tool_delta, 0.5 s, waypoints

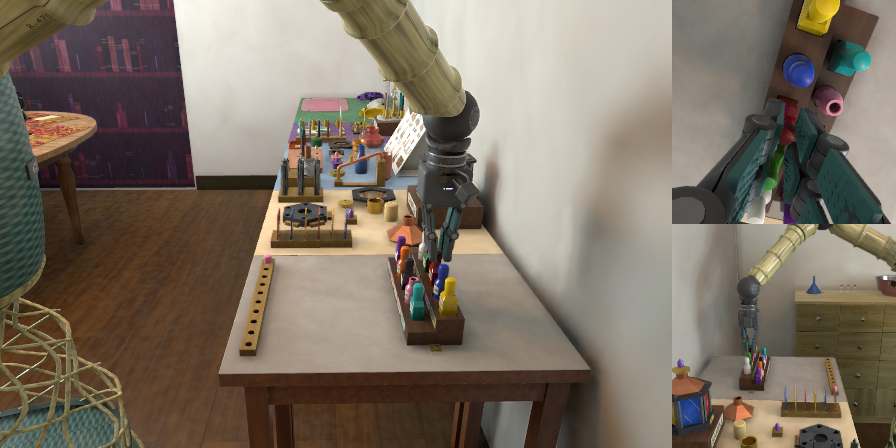R 180 375 779, 0 100 0, -100 0 -2, 12. Camera 494, 0 39 92, 100 0 0

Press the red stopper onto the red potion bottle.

R500500526500500500488
